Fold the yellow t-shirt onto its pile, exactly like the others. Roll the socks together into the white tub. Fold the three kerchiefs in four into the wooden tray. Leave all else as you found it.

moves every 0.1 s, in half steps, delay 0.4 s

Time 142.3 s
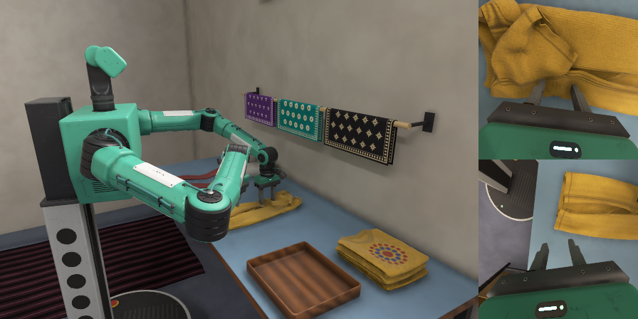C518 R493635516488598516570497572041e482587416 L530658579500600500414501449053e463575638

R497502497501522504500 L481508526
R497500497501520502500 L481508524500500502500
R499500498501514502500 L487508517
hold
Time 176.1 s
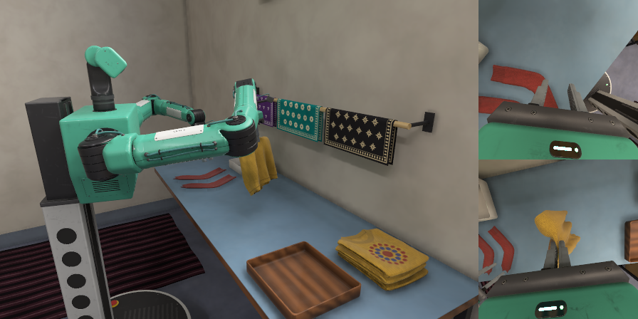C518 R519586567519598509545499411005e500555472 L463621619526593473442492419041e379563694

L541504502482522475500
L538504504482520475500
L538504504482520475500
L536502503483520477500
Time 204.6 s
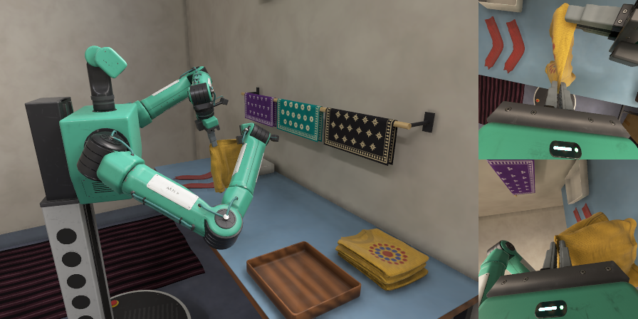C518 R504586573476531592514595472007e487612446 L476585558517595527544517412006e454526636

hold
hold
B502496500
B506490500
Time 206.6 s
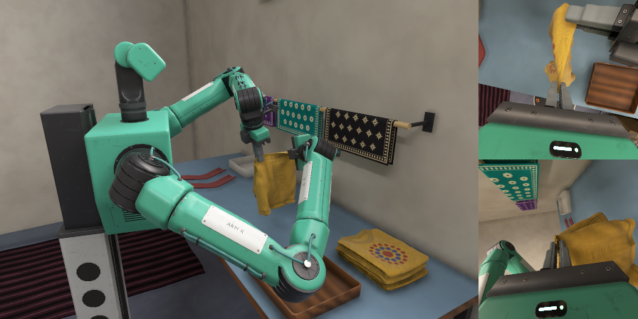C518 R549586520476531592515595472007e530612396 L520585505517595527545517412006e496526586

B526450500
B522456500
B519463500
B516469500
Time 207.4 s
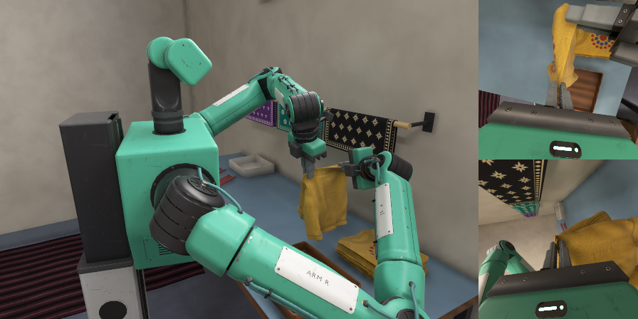C518 R579586484476530592514595472007e563612358 L551585469517595527545517412006e529526547

hold
hold
hold
hold
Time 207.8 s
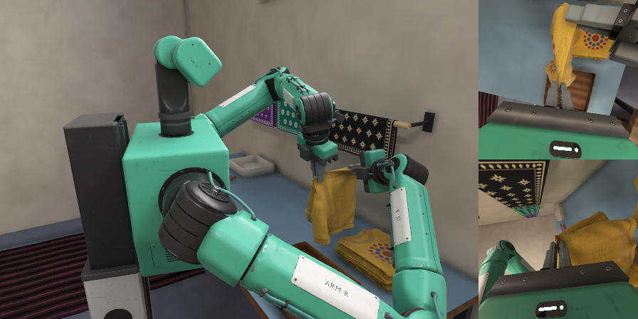C518 R585586478476531592514595472007e568612351 L557585463517595527545517412006e535526541

hold
hold
hold
hold
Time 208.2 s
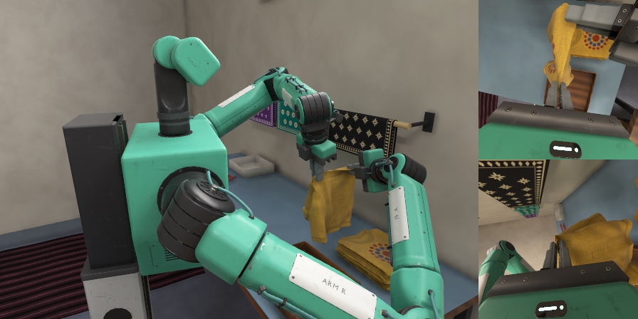C518 R584586478476531592514595472007e568612351 L556585463517595527545517412006e535526541

hold
hold
hold
hold
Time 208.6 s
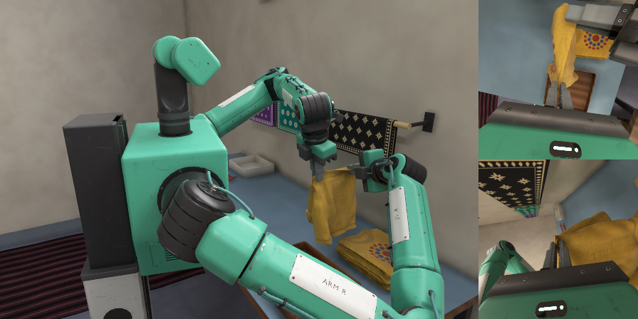C518 R584586478476531592514595472007e568612351 L556585463517595527545517412006e535526541

hold
hold
hold
hold
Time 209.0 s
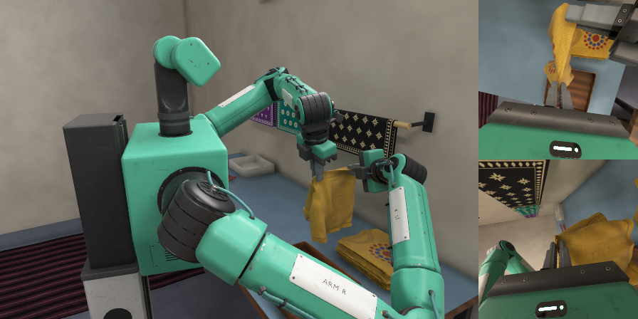C518 R585586478476531592514595472007e568612351 L556585463517595527545517412006e535526541

hold
hold
hold
hold
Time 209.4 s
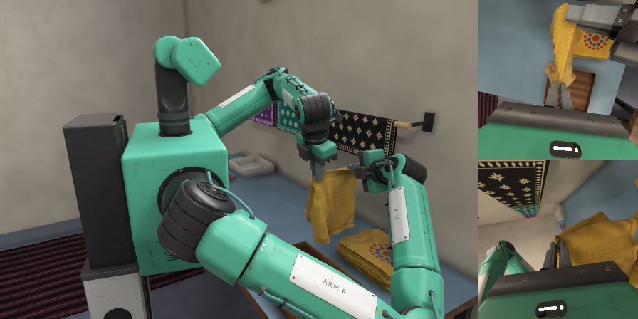C518 R584586478476531592514595472007e568612351 L556585463517595527545517412006e535526541

hold
hold
hold
hold
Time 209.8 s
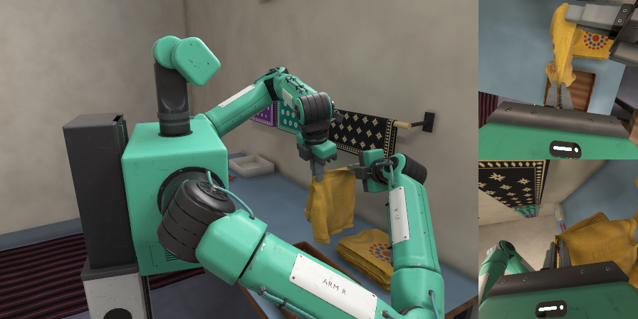C518 R584586478476531592514595472007e568612351 L556585463517595527545517412006e535526541

hold
hold
hold
hold
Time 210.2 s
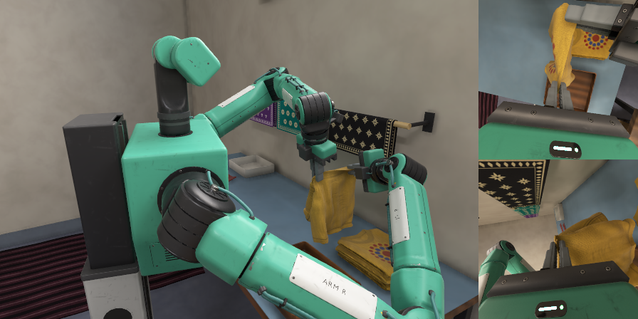C518 R584586478476531592514595472007e568612351 L556585463517595527545517412006e535526541

hold
R519500523 L518500525
R540504545 L539504549
R547506558 L546506561
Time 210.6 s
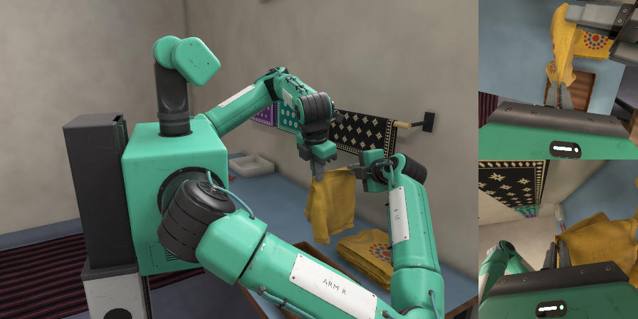C518 R584586478476531592514595472007e568612351 L556585463517595527545517412006e535526541

R544506553 L544506555
R539504541 L537504542
R533504531 L533506533
R530506526 L530506526
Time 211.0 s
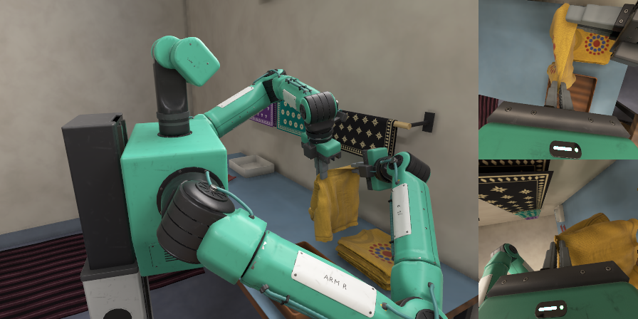C518 R590587484476531592514595472007e570612356 L562586470517595527545517412006e533528545

R528508522 L527508523
R524508519 L524508519
R523508516 L521508516
R521508516 L519508513
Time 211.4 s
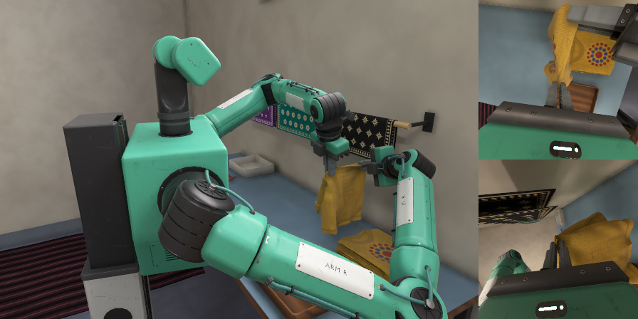C518 R598588492476531592514595472007e573610367 L569587478517595527545517412006e531532552

R520510511 L519510513e501506502
R516510508 L516512510
R515512506 L515514506
R517516498 L516516496
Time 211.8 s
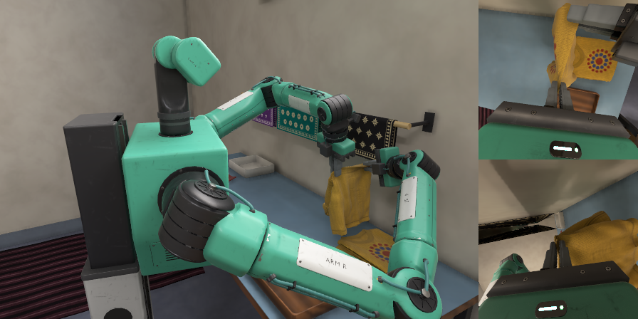C518 R604591497476531592515595472007e573609372 L575589482517595527545517412006e531535554

R518520486 L518518486
R520524472 L519522474
R520526464 L520526464
R521528458 L521530458
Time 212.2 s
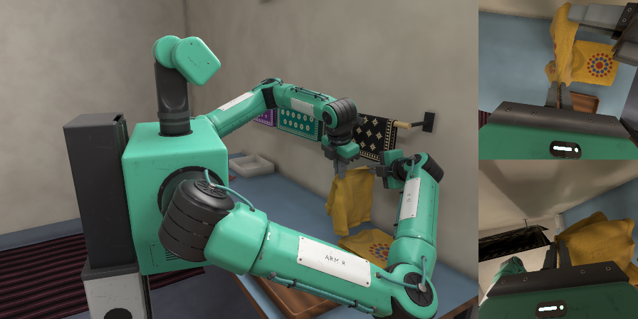C518 R608593499476531592515595472007e573609375 L579592484517595527545517412006e531536554

R521530458 L521532458
R523536458495500497500 L521536458502500500500
R523538458489500495500 L523538458504500501500e530516448
R524542456485500492500 L524542456504500501500
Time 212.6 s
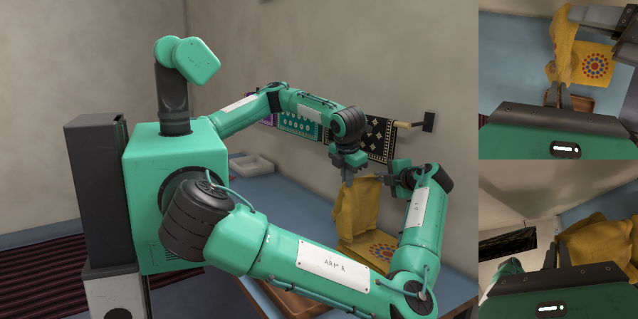C518 R613599493476531592514595472007e572611373 L584598479517595527545517412006e535539550

R524546455485500492500 L522544454504500501500
R524548455484500492500 L522546454504500501500
R524548455484500492500 L524548455504500501500
R521544458485500492500 L524546456504500501500
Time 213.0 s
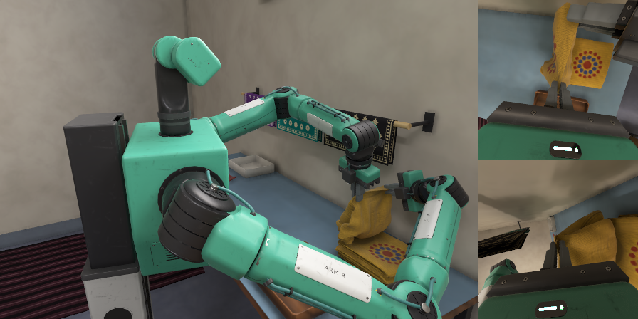C518 R617606485477534591516594469007e571613368 L589605471516594529545519413006e542542540

R519542459485500492500 L521542460504500501500
R518540463485500492500 L518538463504500501500
R517536467485500492500 L515536467504502501500
R516536469485502492500 L514534469e512522452
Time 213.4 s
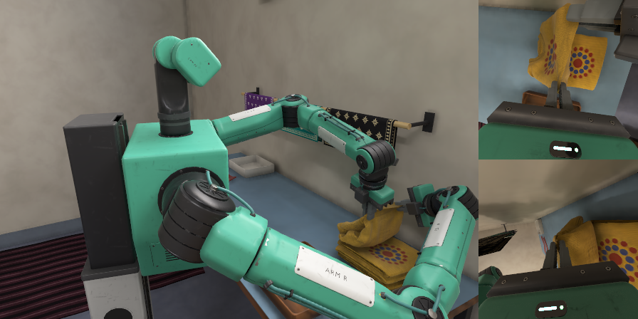C518 R623617474479547586522588457007e571612363 L595616460514594532545523413006e548548528

R514534469485502492500 L514534469502500500500
R512532470485500492500 L514532470504500501500
R513530472485500492500 L513530472
R513528474485500492500 L513528474502500500500
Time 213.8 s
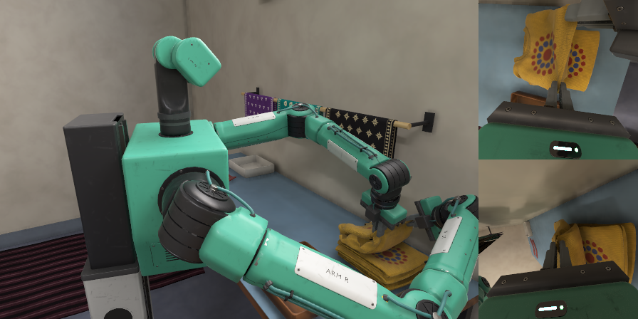C518 R627625467481555581526583450007e571611359 L599624453513593534544526414006e551554517

R510526476485500494500 L510526476504500501500
R510526476485500494500 L508526477
R507524479487500493500 L507524479502500500500
R503514488 L505512487
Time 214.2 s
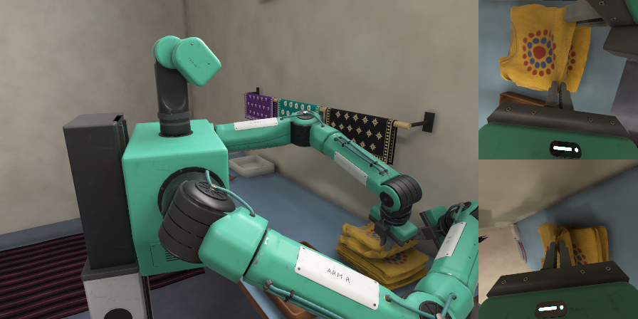C518 R631633460486565575531575441007e571609356 L602632445512592536544528415006e553559507

hold
R498498501498500500500
hold
hold
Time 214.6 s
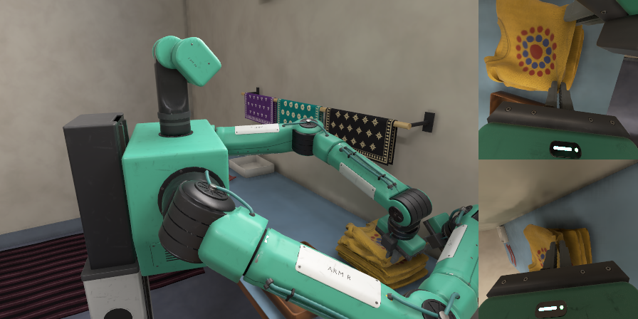C518 R633638455488572569533568435007e571608355 L605637441511592538544530415006e554564499

hold
L496500501
R500496500 L495500503
hold
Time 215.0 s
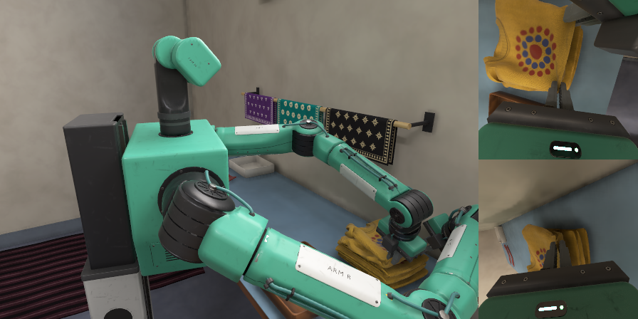C518 R633639455489573567534567434007e572607355 L605638440511592538544530415006e554564498

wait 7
R498502501 L498502501
R498504501500500500509 L498506501502500500509
R498504500 L500506498
R499500496500500500516 L501502494500500500511
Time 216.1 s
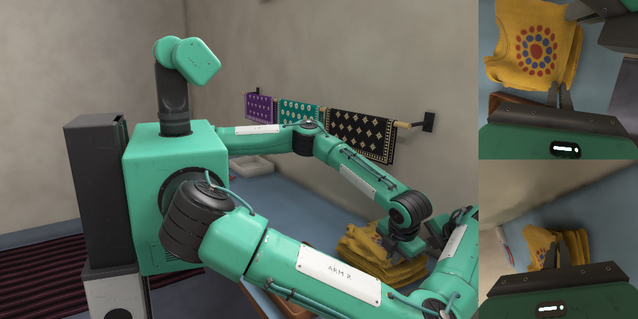C518 R634639454489573567534567434007e572607355 L605638440511592538544530415006e554564499

R502498492 L502498492
R502492490 L502494492
R507482481 L504480493e500492484
R514470470500500500504e503490495 L504464491500500498504e500480485
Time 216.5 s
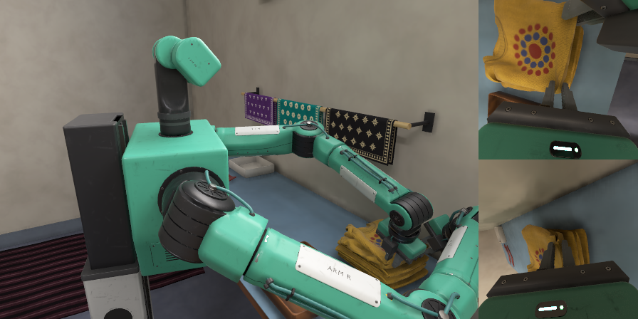C518 R634640454489573567534567434016e571608355 L605639440510591539544531416015e554565498

R518456463 L502446490e497472489
R518450461 L498440493e497474495
R517452467 L484440504495502495500e497466526
R508470477 L465454516490502491504e496464557
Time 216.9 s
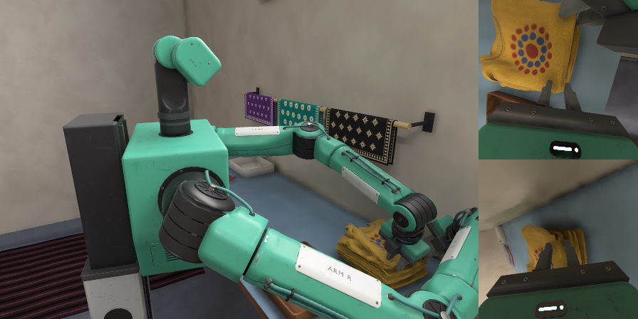C518 R635639452488573568534567434026e571607354 L606638438510592539544531416026e554565495

R502484490 L457460522488500489500e496470565
R500492498 L454464525489500487500e494474564
L452470525489502487500e491478568
R496498499 L451476529488502489500e486478569
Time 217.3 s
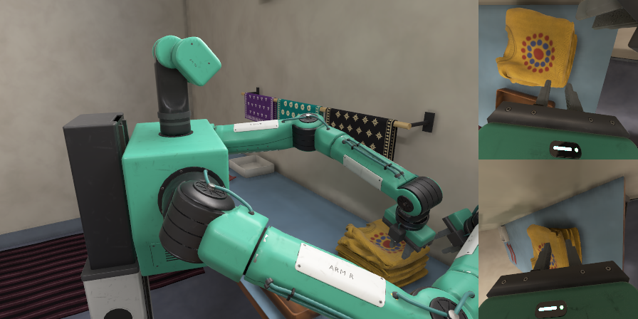C518 R639630444488573568534567434030e572603351 L606627437513592538544529415030e553558496

R485492494499500498500 L450484533489510493500
R476488488497500497503 L450488535492518498503
R471486484497500497500 L449488537494522499500
R471486484496500499500 L448490540496524499500
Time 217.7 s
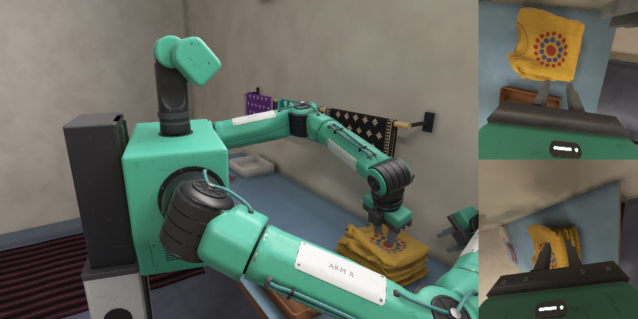C518 R640628442488573568534567434030e573601350 L597619442522593530545518412034e552551511

R471486484494500499500 L447492544496524499500
R471486484495500497500 L446492548494524499500
R471486484497500497500 L444494550494524499500
R471486484496500499504 L443494553494524499503e461498581
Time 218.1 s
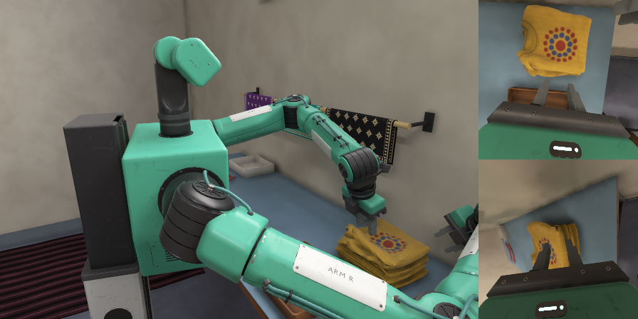C518 R637626440490574566535565433033e571602346 L587616449529593522535511407037e548548526

R471486484496500499500 L443494553494522499500e455494579
R471486484496500499500 L442494557494522499500
R471488482495498497500 L441496561496524499500
R471486482495498497503 L440496565494524499500
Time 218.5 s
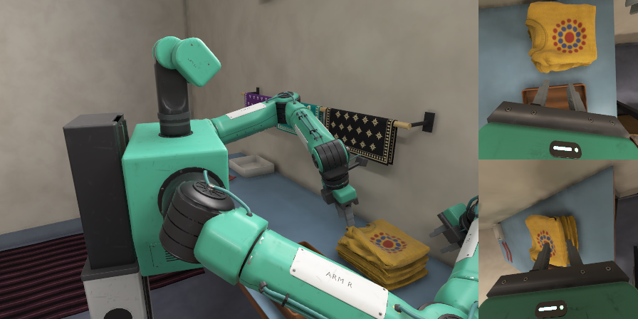C518 R631624436491576564536562430033e569601339 L576615458533593513518507402037e542547542

R471486484496500499500 L439496567494524499500
R472486487496500499500 L442498564494522499500
R482490491 L463498540
L484500514500504500500
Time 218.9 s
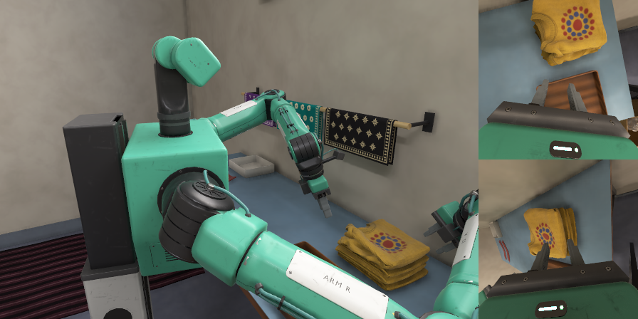C518 R625621432492578561537560429037e567599334 L564614470536593503501503400040e531547559

R499500498
L500500498
hold
hold
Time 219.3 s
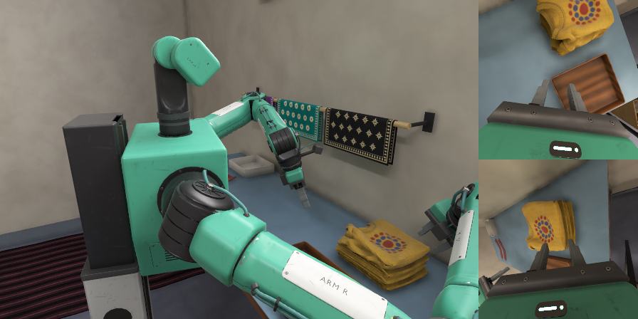C518 R620619430493580559538557427040e565598330 L554614483538593494487499401040e516550576

R496496501
L498498501
hold
hold
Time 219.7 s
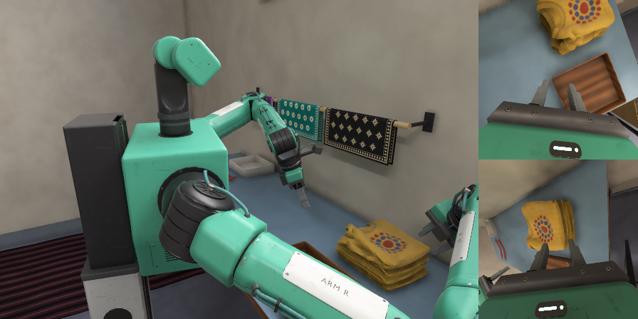C518 R621619429493580559537557427040e565598330 L554614483537593495486500401040e516550576

hold
L524504494500498502500
L551512486500496506500e531502475
L565516481500496506500e540506465
L565516481500496506500e538506466
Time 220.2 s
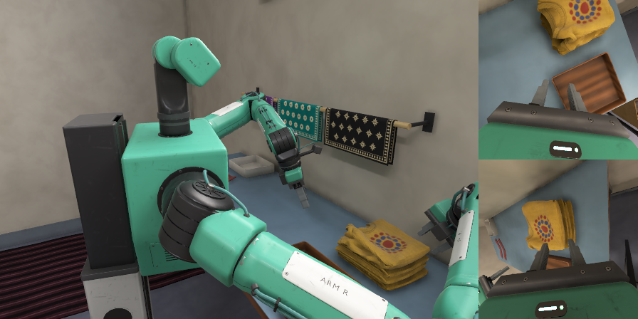C518 R620619429493580559538557427040e565598330 L554614483537593495486500401040e515550576

L564516483500496506500
R496496501 L562514485501494504500
L562514485501494504500
L562514483500496506500
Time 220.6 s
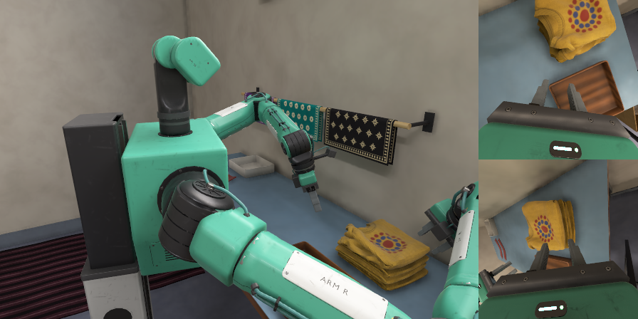C518 R621619429493580559537557427040e565598330 L564617480534594496489500401040e520551572

L562516483500496506500
L559514486501496504500
L537508491e519502476
Le506498491
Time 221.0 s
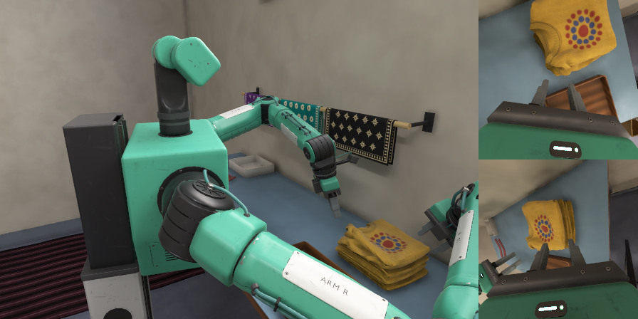C518 R620619429493580559538557427040e565598329 L578620476529596498493500400040e528553565

hold
hold
L497502497500488502500
L496508491499478504503
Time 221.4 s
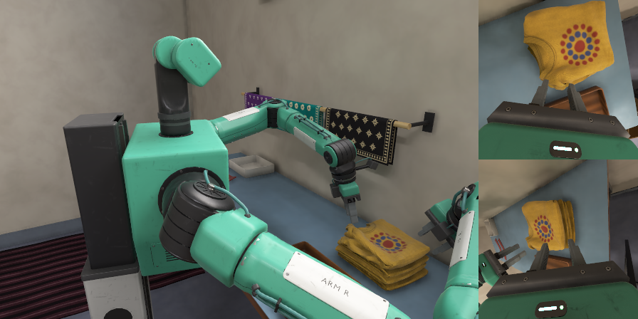C518 R620619429493580559537557427040e565598329 L588623474525597499495500400040e534555558

L497512489499474506500
L496514491500474506500
L496514493500474506500
L496514493499474506503
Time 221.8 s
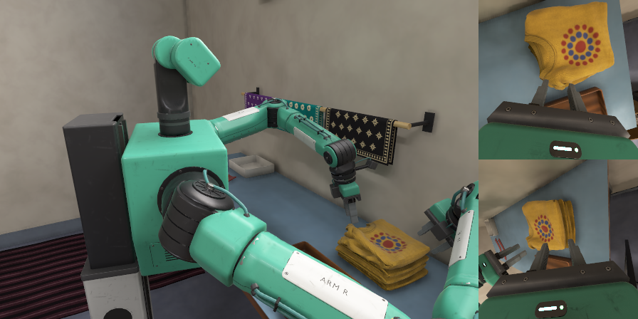C518 R620619429493580559538557427040e565598329 L588623474525597499498500400040e534555557

L497516495499474506500
L497518497499476504500
L496520499500484502500
L498522501e506510491
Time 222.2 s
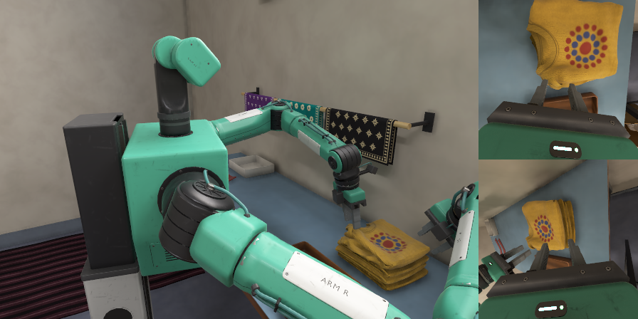C518 R620619429493580559538557427040e565598329 L587626471520598504519500402046e537556553

L497524503e503508497
L498524501
L498528501
L498526501500500500490
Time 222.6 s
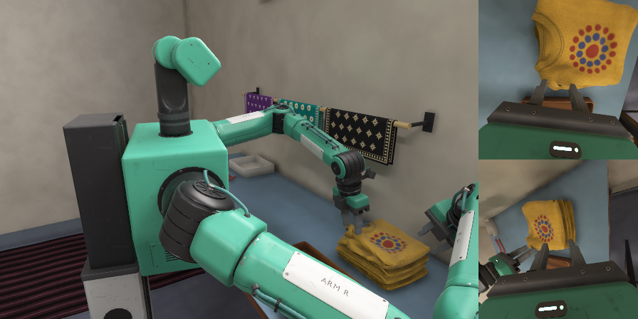C518 R620619429493580559538557427040e565598329 L587630470517598505533500405046e539559551

L495518503
L495504505500500500490
L494498507500500500490
L494498509500500500490
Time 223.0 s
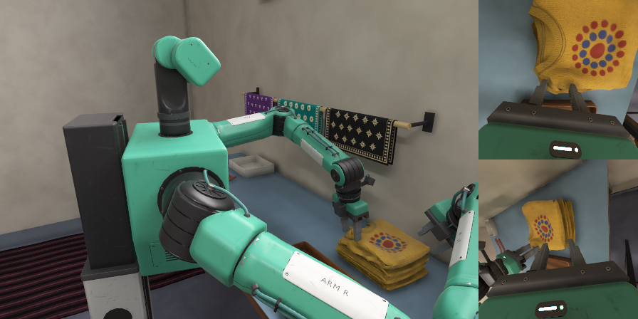C518 R620619429493580559538557427040e565598329 L587637470517598505533500406046e540561550

L496498507500500500490
L496498507500500500490
L497498505500500500492
L495498505
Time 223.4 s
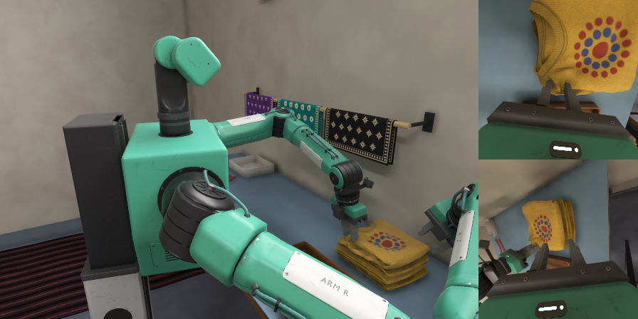C518 R620619429493580559538557427040e565598329 L587638471517598506533500406022e540563551

hold
L498498501500500500495
hold
L498498501
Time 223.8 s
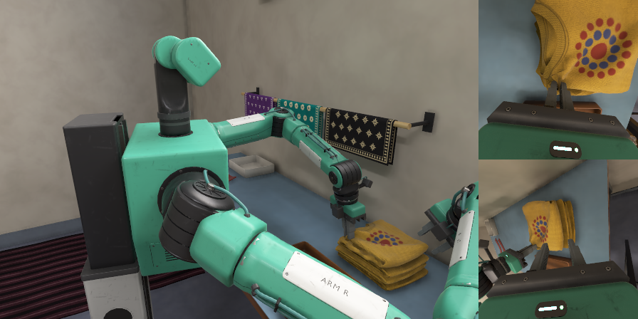C518 R620619429493580559538557427040e565598329 L586638472517598506533500406007e539563552

hold
hold
L498500501
hold
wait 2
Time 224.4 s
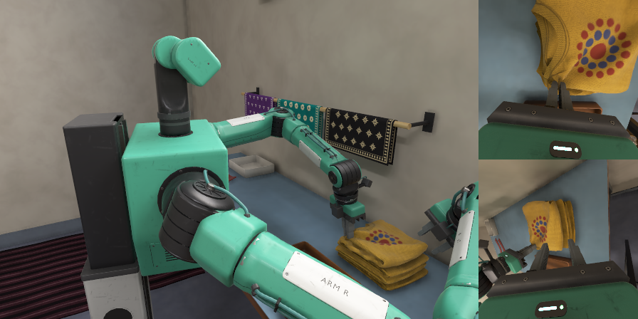C518 R620619429493580559538557427040e565598329 L586638473517598506533500406004e539562552

L492492506
L485486511
L482486512
L482490512
L484494513
L484496513
L484500513
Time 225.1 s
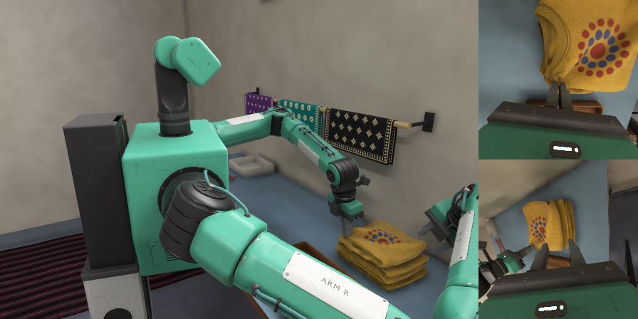C518 R620619429493580559538557427040e565598329 L585637474517598506533500406004e538562554

L485504511
L487508511
L487512511
L487518511
